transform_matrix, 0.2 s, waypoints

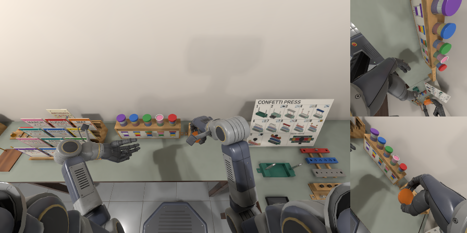R 404 -96 1072, 0 0 -100, 94 34 0, 43, tips 15 17 124, 24 75 125, 6 74 125, -10 43 56, -22 42 51. L 385 177 1034, 32 -94 -6, -9 -9 99, 65, tips 15 -6 125, 24 -87 126, 7 -87 125, -10 -40 66, -22 -40 59. Base. Head 0 52. Camera 108 1 1588, 61 0 -79, 0 -100 0
right matrix: -0.343 0.939 0.001 0.404 0.939 0.343 0.002 -0.096 0.001 0.002 -1.000 1.072; gripper: 0.043; thumb: 0.015 0.017 0.124; index: 0.024 0.075 0.125; middle: 0.006 0.074 0.125; ring: -0.010 0.043 0.056; little: -0.022 0.042 0.051
left matrix: 0.943 -0.086 0.322 0.385 0.315 -0.089 -0.945 0.177 0.111 0.992 -0.057 1.034; gripper: 0.065; thumb: 0.015 -0.006 0.125; index: 0.024 -0.087 0.126; middle: 0.007 -0.087 0.125; ring: -0.010 -0.040 0.066; little: -0.022 -0.040 0.059
base: 0.000 0.000 0.000
head: 0.001 0.908

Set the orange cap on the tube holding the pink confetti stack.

right gripper: 0.028; thumb: 0.016 0.032 0.122; index: 0.023 0.067 0.124; middle: 0.006 0.068 0.123; ring: -0.010 0.044 0.056; little: -0.021 0.041 0.052
left matrix: 0.943 -0.085 0.322 0.386 0.295 -0.235 -0.926 0.179 0.155 0.968 -0.196 1.034; gripper: 0.066; little: -0.021 -0.039 0.059
head: 0.000 0.906
